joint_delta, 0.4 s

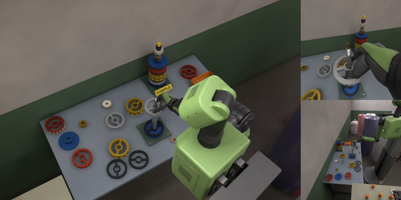R joints -8 12 116 -61 63, 487 -211 252, 38 39 -84, 71 -71 0, 19, tips 14 24 124, 14 70 125, 6 45 63, -10 43 56. Torso joints 863. Base. Camera -161 444 1590, 42 -40 -81, -67 -74 2

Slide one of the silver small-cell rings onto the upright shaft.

R492495463546494484t502520494i503480494m500500500r500500500 B500500500
